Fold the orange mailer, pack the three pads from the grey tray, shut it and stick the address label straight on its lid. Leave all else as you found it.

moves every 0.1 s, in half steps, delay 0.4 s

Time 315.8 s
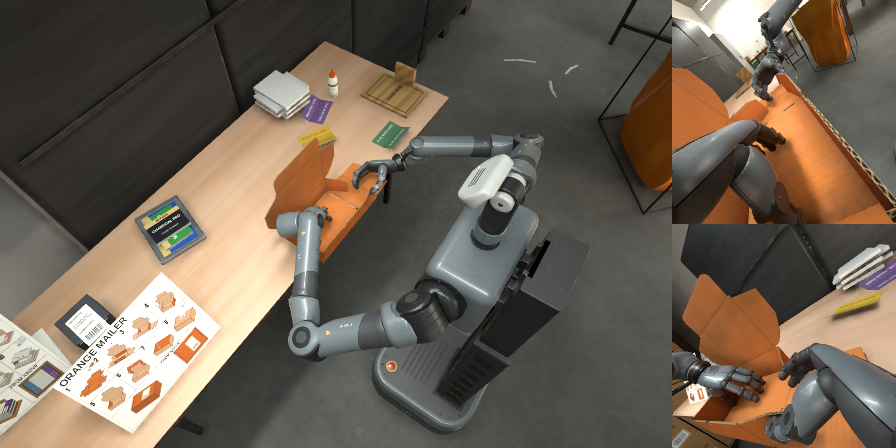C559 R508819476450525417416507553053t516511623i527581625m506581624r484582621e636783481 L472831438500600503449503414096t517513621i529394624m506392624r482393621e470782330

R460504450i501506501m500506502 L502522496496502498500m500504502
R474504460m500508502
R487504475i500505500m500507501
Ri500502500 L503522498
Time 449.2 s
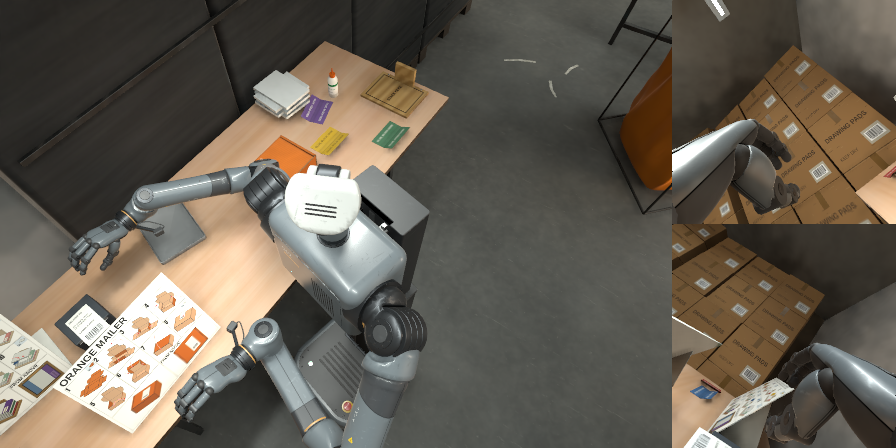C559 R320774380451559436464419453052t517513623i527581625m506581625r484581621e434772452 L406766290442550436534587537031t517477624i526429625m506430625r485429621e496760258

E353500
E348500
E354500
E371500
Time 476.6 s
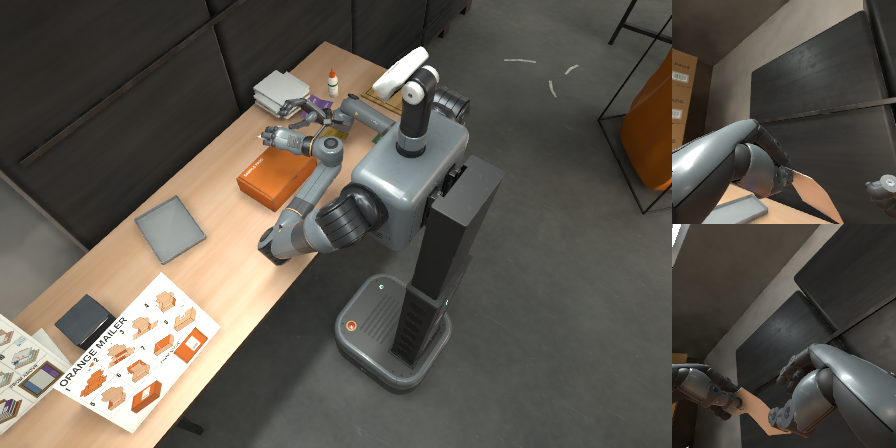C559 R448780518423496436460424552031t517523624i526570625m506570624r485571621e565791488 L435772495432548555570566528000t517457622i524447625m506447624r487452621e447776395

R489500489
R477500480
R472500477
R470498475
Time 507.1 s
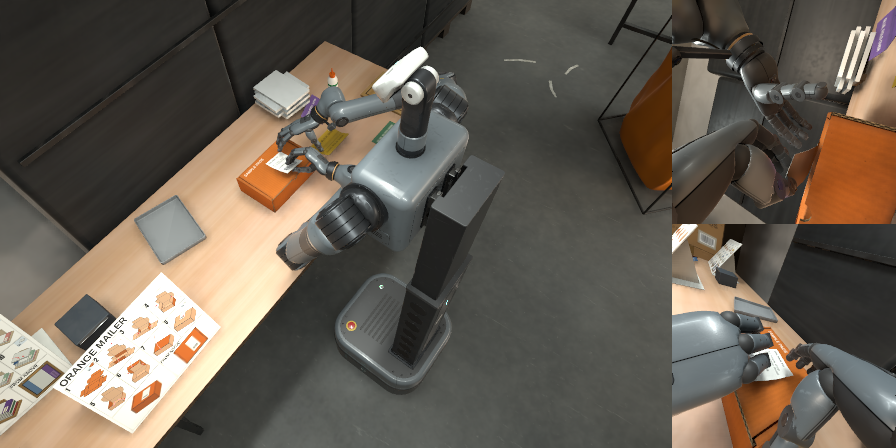C559 R454808510488597480401487500096t517473616i530619615m506620616r481620613e574760527 L450806491413549504535568436013t517468623i525438624m506439624r486438621e459784394

hold
hold
L500500500
hold
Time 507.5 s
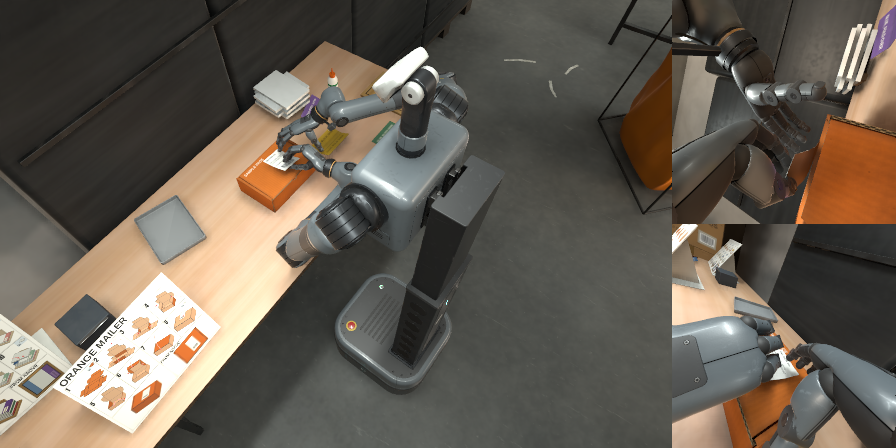C559 R454808510488597480401487500096t517473616i530619615m506620616r481620613e574760527 L448806494413549504535568436013t517468623i525438624m506439624r486438621e458783396

R499500498t500501500i500500501m500499501r500499501
R498504491496496501500i500499500m500499500 L503500498
R496510482491494502500i500499501m500499501 L508500497
R496514478490494500500t500502501i500497501r500499501 L508500497
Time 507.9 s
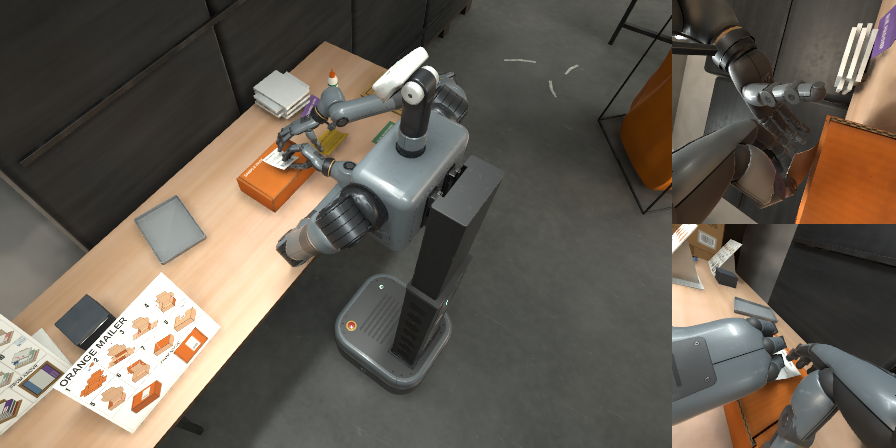C559 R454808510488597480401487500096t517473616i530619615m506620616r481620613e574760527 L447806494413549504535568436013t517468623i525438624m506439624r486438621e458783397

R496514478490494500500t500506503i500496502m500498501 L508500497
R495514484493496501500t500501500i500500501m500499500
R495516491i500501500 L502500499
R496516495m500501500
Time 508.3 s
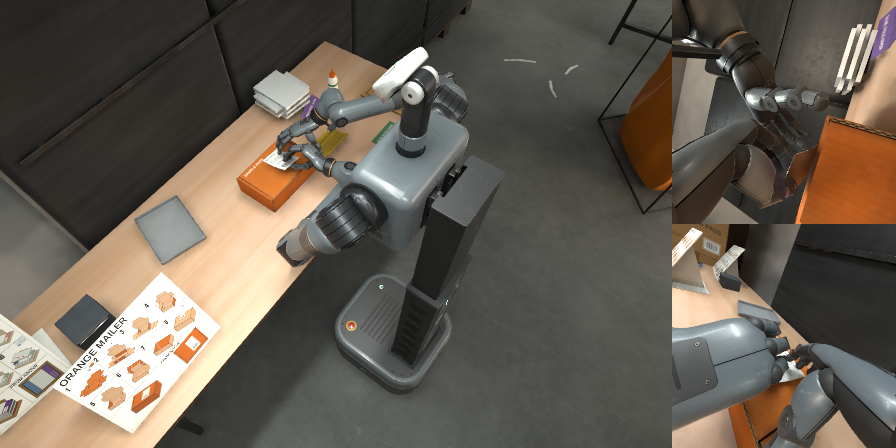C559 R453809508488596477401487498096t517475616i530618616m506619617r481619614e573761527 L448806494413549504535568436013t517468623i525438624m506439624r486438621e459783397

R498516497
R499516498
R500520500
Rr500498501
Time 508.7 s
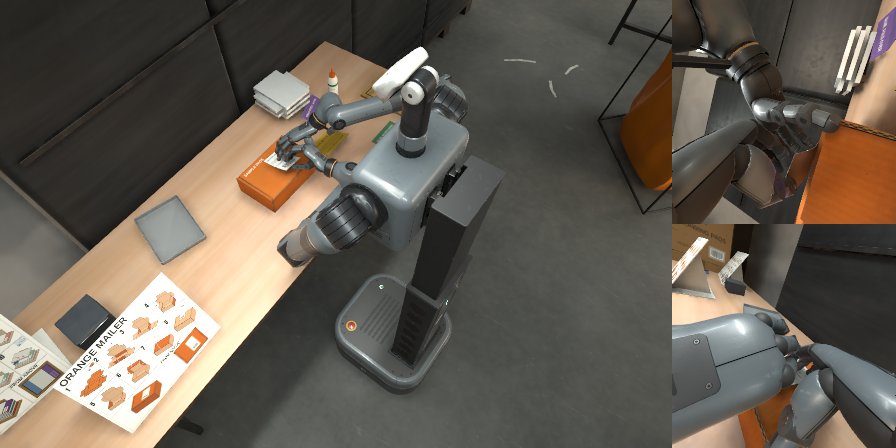C559 R452813504488595472401486495096t517477617i530617617m506618617r481618614e571762526 L449806494413549504535568436013t517468623i525438624m506439624r486438621e459784397

hold
Rr500495502
Rm500499501r501495503
Rr501494503
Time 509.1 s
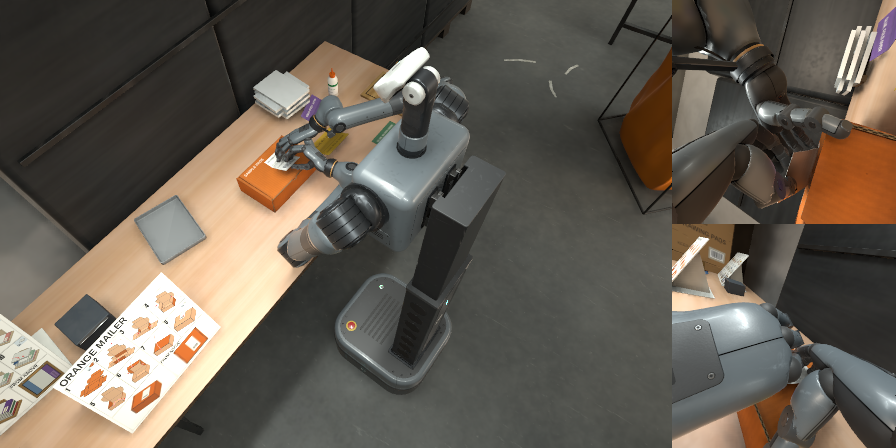C559 R452815504486595472401484496096t517477616i530617617m506619617r481621613e571764525 L449806493413549504535568436013t517468623i525438624m506439624r486438621e459784397

hold
Rr501494503 L497500502
Rr501493504 L494500502
hold
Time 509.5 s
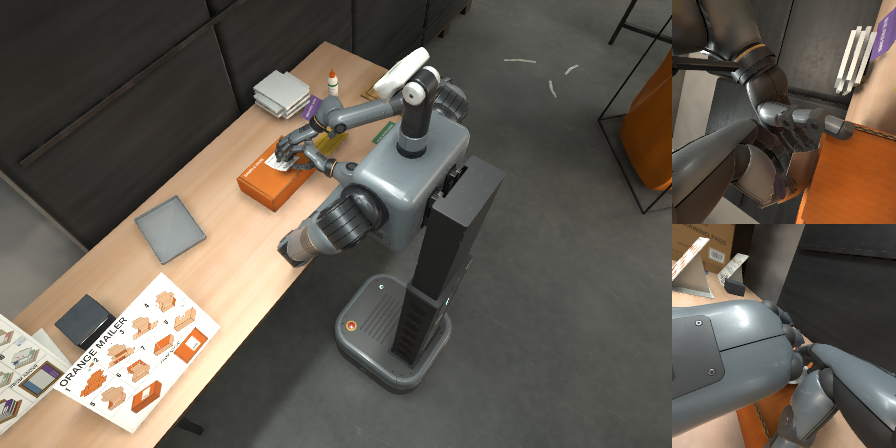C559 R452815504485595473402483495096t517477616i530617617m506619618r481621613e571764525 L449806493413549504535568436013t517468623i525438624m506439624r486438621e459784397

Rr501492504
Rm500499500 L498502501
Rr501492504
Rm500500499 L498504501496504495500
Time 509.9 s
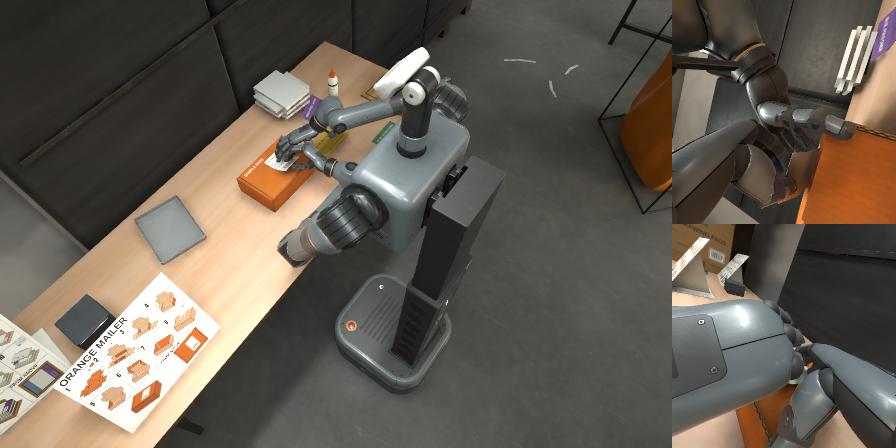C559 R451815504485595473402483495096t517477616i530617617m506619618r481620613e571764525 L449806493413549504535568436013t517468623i525438624m506439624r486438621e459784397

Rm500501500r501491504 L498506501490510487500
Rm500501500 L497506500486512483500
Rr501490504 L498506501484514480500
R503514500 L501506502482514481500
Rt500498500 L502506499485514484500e482492484
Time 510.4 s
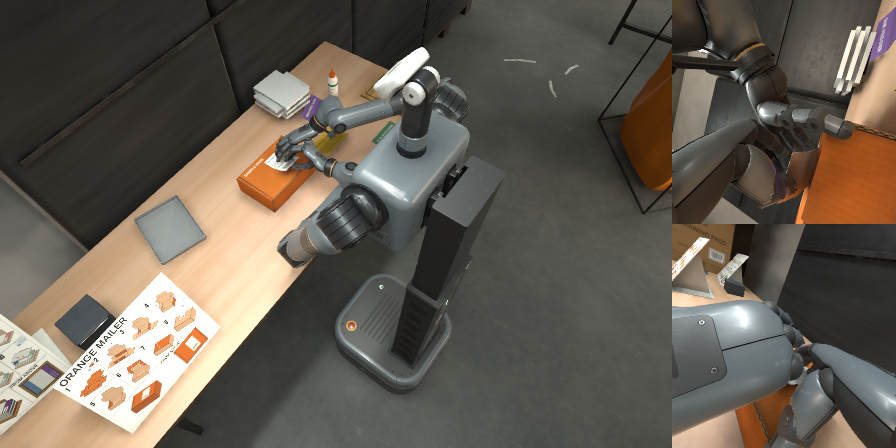C559 R451815504485595473402483495096t517477616i530617617m506618618r481620613e571764525 L449806494413549504535568435013t517468623i525438624m506439624r486438621e459784396

Rr501490504 L502506499486514485500
Rt500499500 L503504498487512487500
Rr501489505 L505502496489510489500
Ri500499500m500499500r501491505 L506500498490510490500
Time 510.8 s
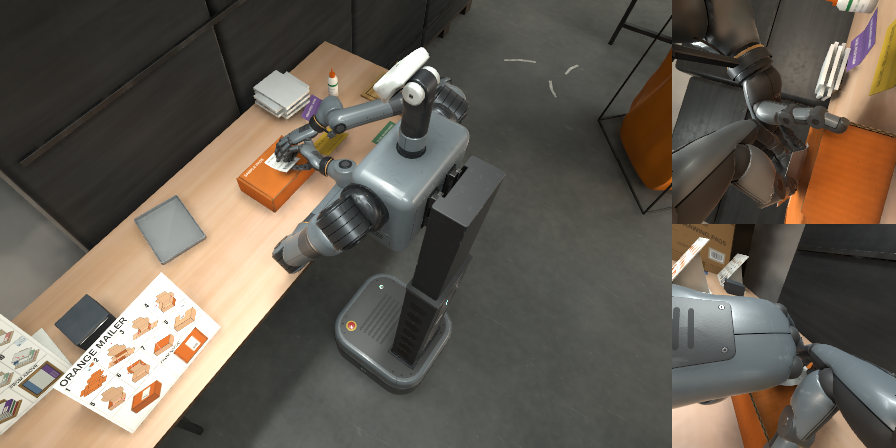C559 R451815504485595473402483495096t517477616i530617617m506619618r481620614e571764525 L450808493422562506536554424013t517468623i525438624m506439624r486438621e456783391

Rt500504502i500497502m500497501r501492505 L504500499491508492500
Rt500506503i500496502r501495503 L500502500496504495500
Rr500498500 L497502500
Rr501491504
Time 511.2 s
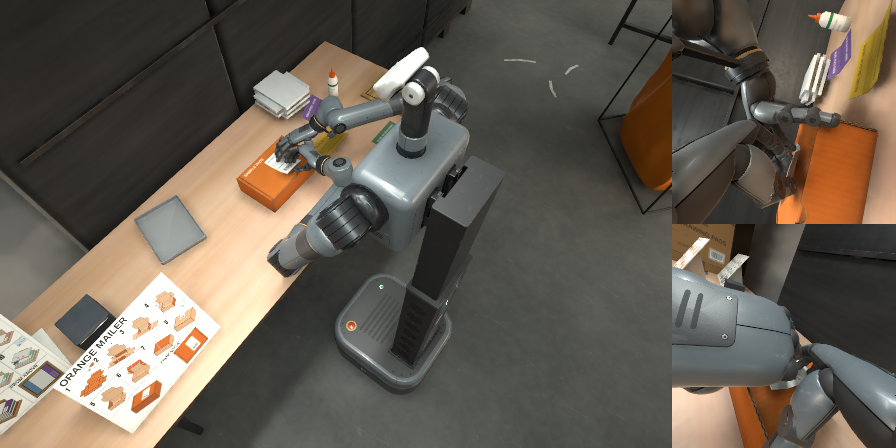C559 R451815504485595473402483495096t517475616i530617617m506619618r481619614e571764525 L451809493429570507533543416013t517468623i525438624m506439624r486438621e453782388

Rt499502501
Rt499502501 L499496493m500499500r500499500
Rt499503501i500499500m500498501 L505484481
L494472464504500505500t500505500i500496500m500495500r500495500
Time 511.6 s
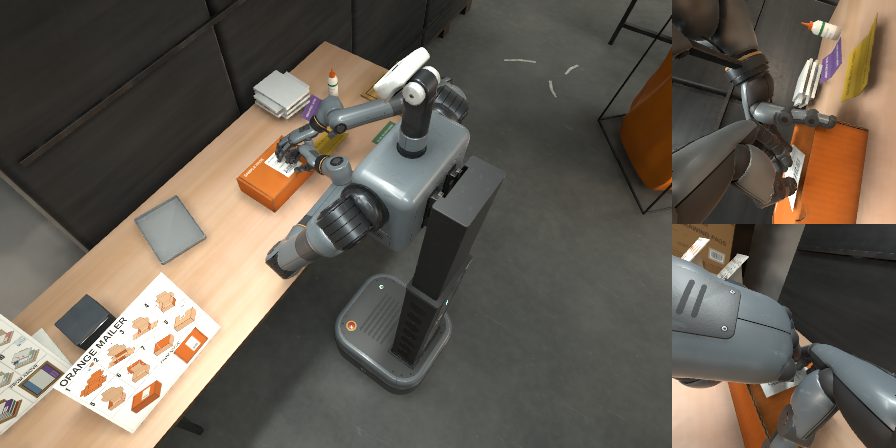C559 R452815504485595473402483495096t517478618i530613619m506617618r481621614e571764525 L452809492432573507532539413013t517468623i525438624m506439624r486438621e452781387

Rt500506502i500495503m500493504r501490506 L469464448506500511500e469482448
R502504499t500510503i500494504m500492505r501485507 L448460439511502511500t500506500i501495500m500495500r500495500e459468428
R502486499m500492504 L434458438517504512500t500506500i501494500m500494500r499494500e458456414
R500470500500492490500t499512503i500494502m500492502 L427464443522506508500e461446408
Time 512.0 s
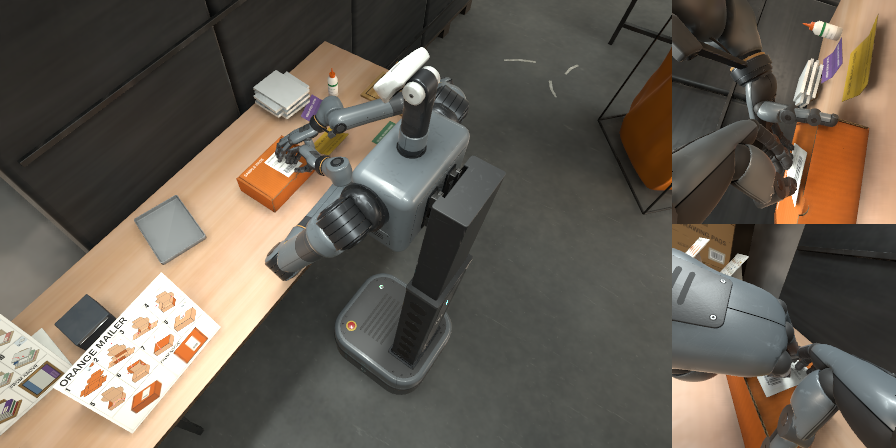C559 R452815504485595473402483495096t517477618i530613619m506617618r481620614e571764525 L453807490432573507532539413013t517468623i525438624m506438624r486438621e451781385

R498462501505482491500t499510502 L426472454528510503500t500506500i501494500m500494500r499494500e467438409
R494464502511474491500t499508502i500496501m500497501 L428478463531514501500t500504500e474434414
R492476503515470490500t500493498i501506498m500503500r500504498 L430484469533516500500t500505500i500495500m500495500r500496500e481434426
R491482505515468490500t500493499i500503500m500499502r500501500 L429488471532516498500t500504500i500496500r500497500e488438439
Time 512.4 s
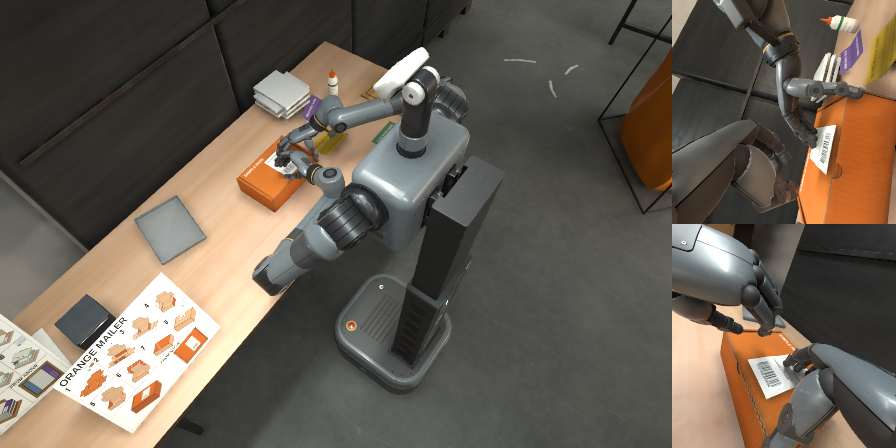C559 R452814504485595473401483496096t518482619i529608622m506614621r481616617e572763525 L445799480427567513528547416023t517473623i525434624m506433624r486433621e444775370

R491484502515466490500t500495500 L429490471532516498500t500505500i500496500m500496500r500496500e491442449
R491486502515466490500i500498502m500496502r500497501 L431490470532516498500t500504500i500496500m500496500r500496500e492446461
R492486503515468490500t500502501i500497501m500496500r500496501 L432488472532516495500t500504500i500496500m500496500r500496500e492452471
R492486503515468490500t500507502i499492502m500495500r501494500 L440490476528514496500t500504500i500496500m500497500r500496500e492464483
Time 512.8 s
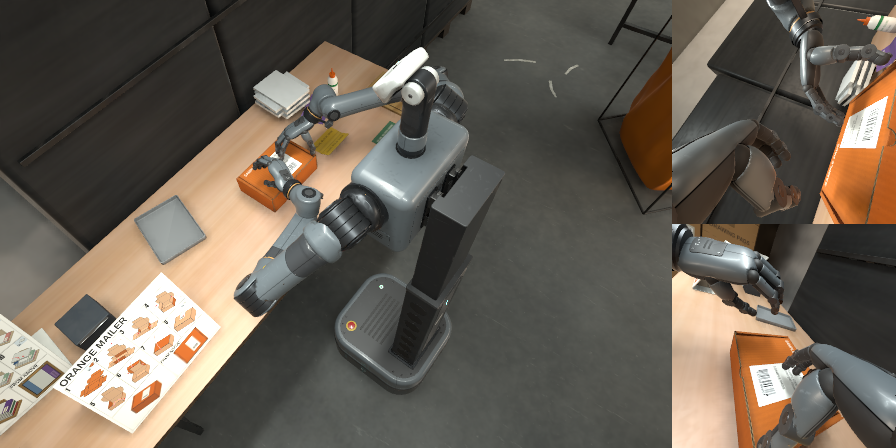C559 R451807504496598478403491478096t517492622i529604623m506608623r482606621e565756531 L427793470428559536519567428037t517480623i526426624m506426625r485426621e438761352

R491486502517468492500t500508502i499495501m500495500 L456492483522510498500m500498500
R496490498517468492500t500509501i500497499m500494500r500495500 L474494490514506499500
R504494492517468492500t500507500m500495500r500495500 L489498496
R513506487511476494500m500495500r500495500
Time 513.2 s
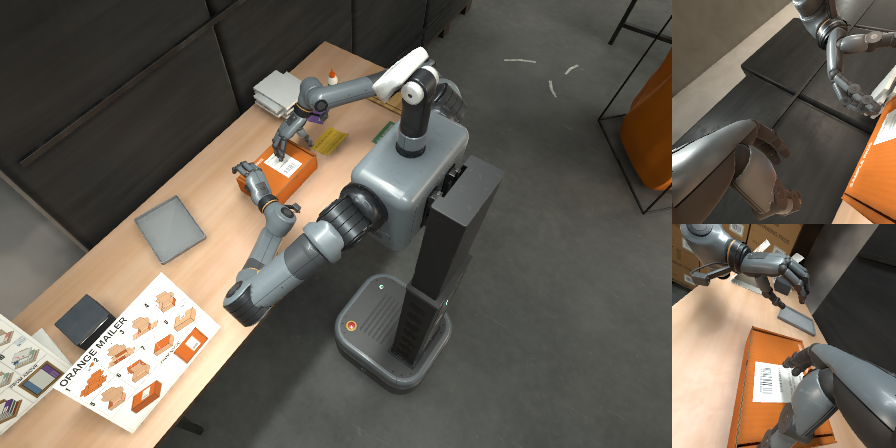C559 R450804505507599491411502454096t517487622i529605624m506605625r482605621e556751533 L413789465434549557511582444047t517485623i526421624m506421625r485421621e436749343

R522520483505488496500i500498499m500496500r500496500
R522530486t500505501i500497501
R512530493t500501500i500497500
R503528498r500499500 L500500500
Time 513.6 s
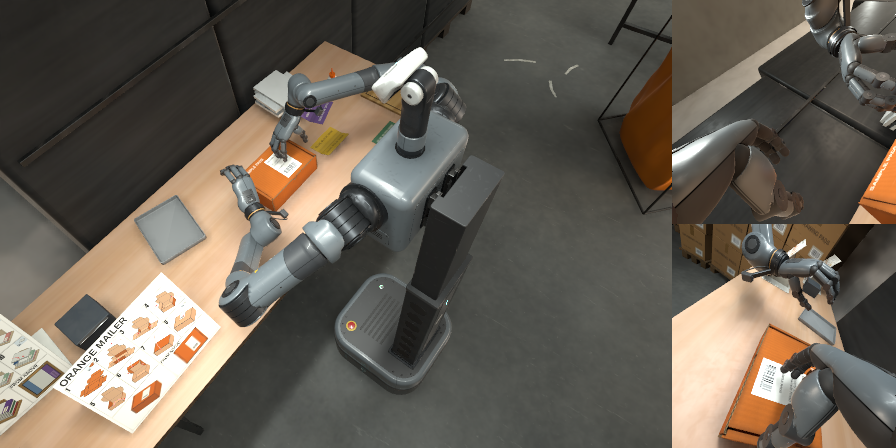C559 R449802505514599506425514435083t517497624i528596625m506598624r483599621e547748533 L407788463438542566509588453052t517488623i527419624m506419625r484419621e435746342

R499526498
R500520500t500499500
hold
Rm500502501
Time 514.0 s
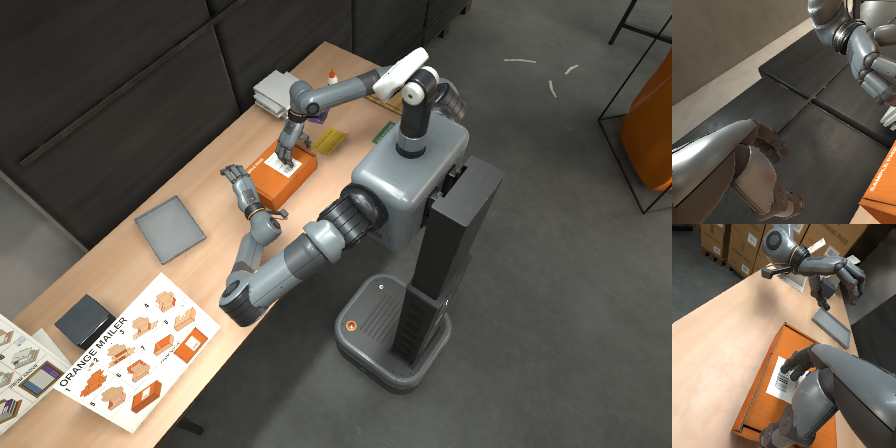C559 R453807503515598509429517431077t517501624i528594625m506595624r483595621e548750533 L407788463438542566509588453052t517488623i527419624m506419625r484419621e435746342

hold
hold
R501492504m500502502
R495478507m500503502
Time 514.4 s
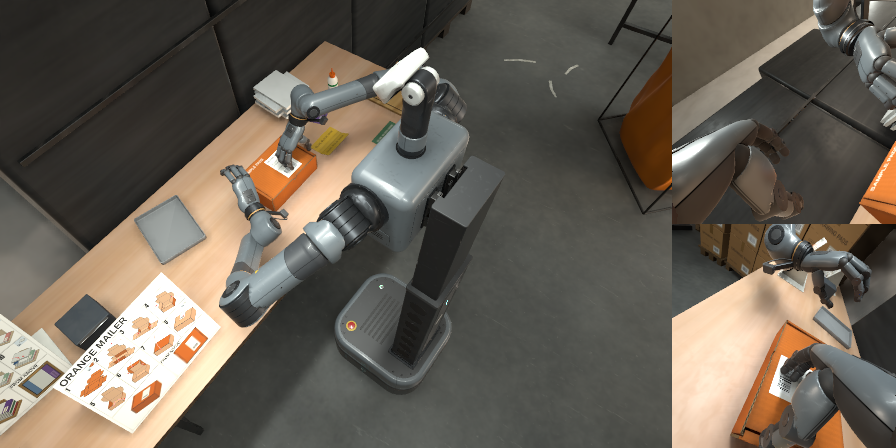C559 R453810502514599508429516431077t517500623i528594624m506593624r483594621e549751532 L407788463438542566509588453052t517488623i527419624m506419625r484419621e435746342

R475474520m500501501e474480503
R458480530m500499499
R455494533
R463506527
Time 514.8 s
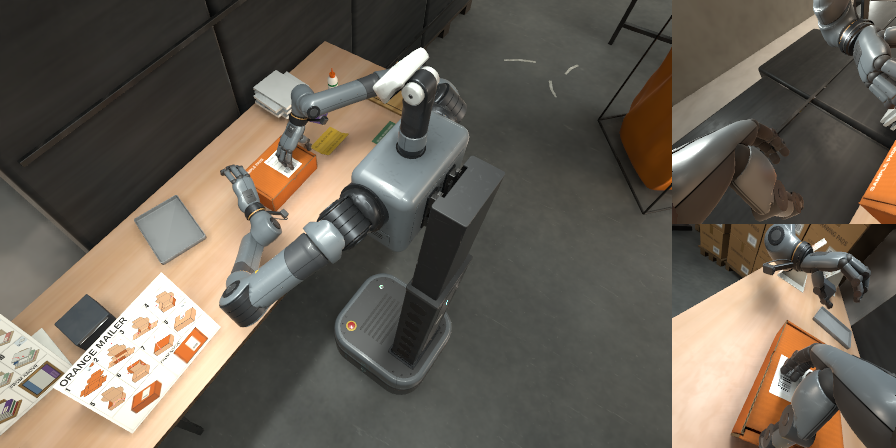C559 R453809502514599508429516431078t517500623i528594624m506594624r483594621e549751532 L407788463438542566509588453052t517488623i527419624m506419625r484419621e435746342

R478514517
R491518507501500502500
R498522501
R501520502
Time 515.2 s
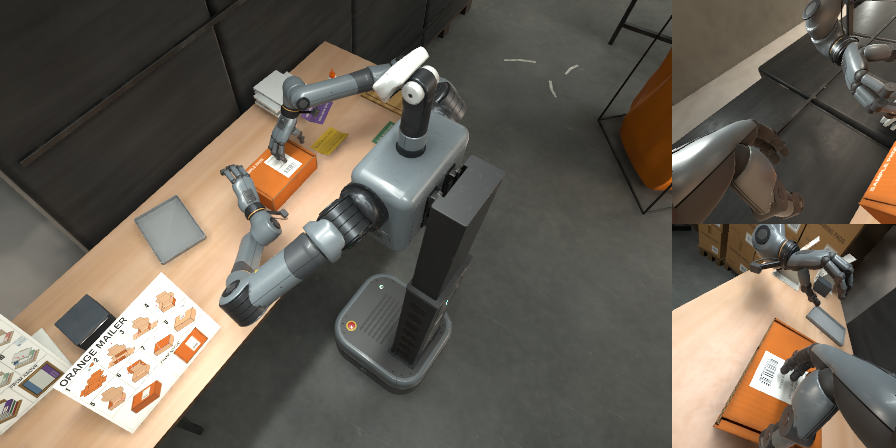C559 R446805508515598508429517431078t517500623i528594624m506594625r483594621e542748532 L407788463438542566509588453052t517488623i527419624m506419625r484419621e435746342

R501514502
Rm500501501
hold
Rm500503502
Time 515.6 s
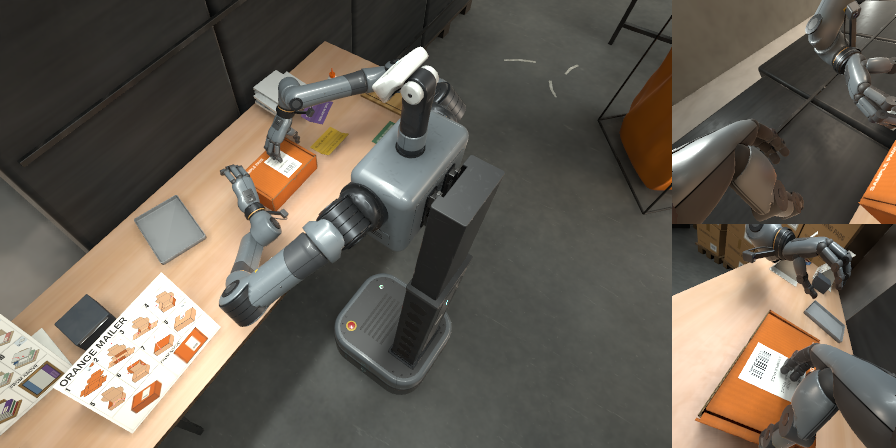C559 R442809510515599508429516431077t517500623i528594624m506594624r483594621e539749530 L407788463438542566509588453052t517488623i527419624m506419625r484419621e435746342

R504508505
R504496505m500504502
R505480506
R517464515
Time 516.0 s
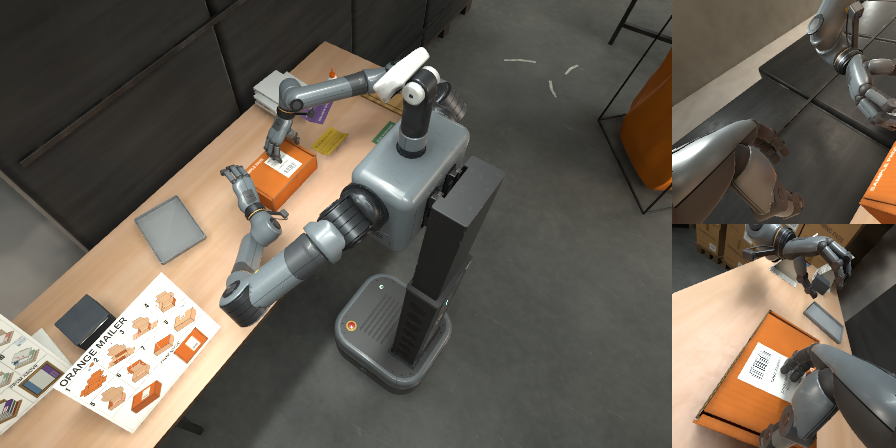C559 R442809510513599508429515431077t517500623i528594624m506592623r483594621e539750530 L407788463438542566509588453052t517488623i527419624m506419625r484419621e435746342

R534456527m500499499
R546464533
R546474533
R535486526
